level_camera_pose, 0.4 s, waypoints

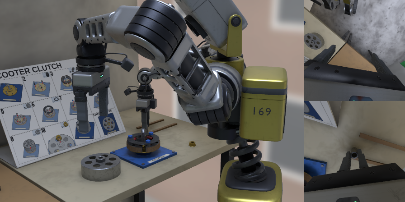R -33 586 1669, 0 100 0, 27 0 96, 21. L -142 322 964, 0 100 0, -27 0 -96, 110. Base. Camera 618, 0 28 96, 100 1 0
R492647667500600500527500596021 L465580491500600500473500404110 B500500500

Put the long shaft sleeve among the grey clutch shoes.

R492645667500600500527500596000 L464580491
